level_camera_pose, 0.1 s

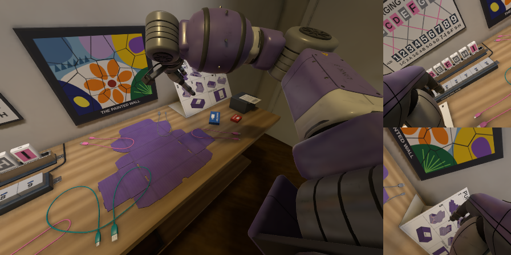R -28 182 483, 48 79 38, -50 -11 86, 72, tips 15 -12 123, 16 105 124, 7 43 75, -10 40 66. L -439 166 -87, 3 100 2, 69 0 -72, 72, tips 15 12 123, 16 -105 124, 6 -44 74, -10 -40 66. Base. Head -46 38. Camera 433, 0 61 79, 100 0 0
R493546371548579538450489586072t500500500i500500500m500500500r500500500 L390541228503600502569500428072t500500500i500500500m500500500r500500500 B500500500 E500500

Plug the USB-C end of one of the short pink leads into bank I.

L395544241507600506561500421072r500500501 E501500
